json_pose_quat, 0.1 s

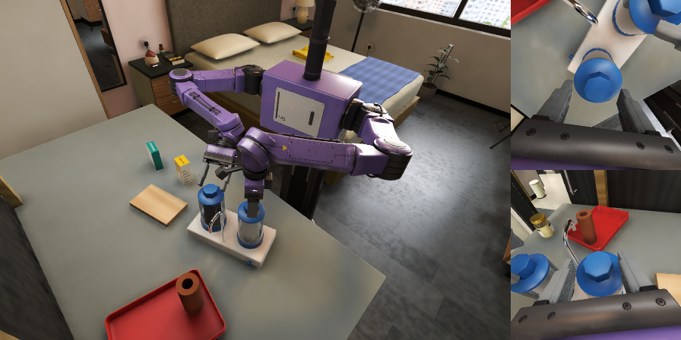R 551 -60 225, 83 30 -47, 34 -94 0, 64. L 539 87 231, 2 -1 -100, -83 -55 -1, 68. Base. Camera 949 353 834, -61 -39 -69, -57 82 4
{"right": {"position": [0.551, -0.060, 0.225], "rotation": [0.088, -0.845, -0.146, -0.508], "gripper": 0.064}, "left": {"position": [0.539, 0.087, 0.231], "rotation": [0.001, -0.880, 0.474, -0.008], "gripper": 0.068}, "base": [0.000, 0.000, 0.000]}

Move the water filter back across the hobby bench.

{"right": {"position": [0.509, -0.051, 0.231], "rotation": [0.080, -0.849, -0.136, -0.505]}, "left": {"position": [0.535, 0.120, 0.259], "rotation": [-0.006, -0.899, 0.434, -0.060]}}
